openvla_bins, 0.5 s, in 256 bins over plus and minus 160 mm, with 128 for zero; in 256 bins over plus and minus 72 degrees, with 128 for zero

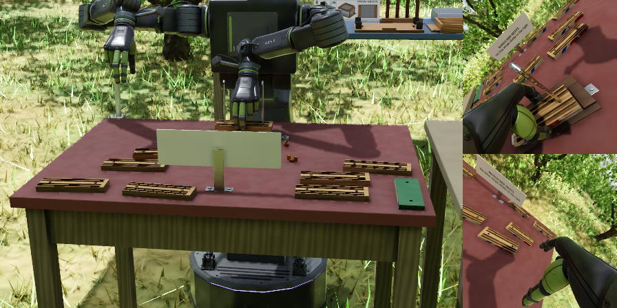R -301 -229 1937, 2 95 32, -15 32 -94, 96, tips 15 -12 123, 23 106 124, 6 106 125, -10 40 66, -21 39 60. L 31 -95 2033, 3 93 36, 16 -36 92, 51, tips 15 -14 125, 24 -79 125, 6 -79 125, -10 -43 56, -22 -42 51. Base. Camera 616, -2 -95 -32

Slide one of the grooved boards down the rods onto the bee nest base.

128 128 128 128 128 128 255 128 128 128 128 128 128 128 128 128 128 128 128 128 128 128 128 134 130 128 128 128 147 127 151 131 129 116 129 129 116 130 128 128 128 128 128 128 128 128 128
